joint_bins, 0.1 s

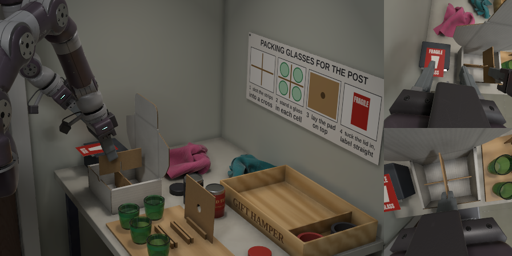R joints -43 46 20 84 -37 21 78, 452 112 137, 31 0 -95, -1 -100 0, 2. L joints 23 5 54 111 -36 -33 10, 438 274 205, 65 -6 -75, -9 -100 1, 57. Torso joints 852. Base. Camera -139 -1389 838, 46 81 -36, 87 -49 1

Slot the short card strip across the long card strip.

128 129 128 127 128 128 128 0 128 128 128 128 128 128 128 155 128 128 128 128
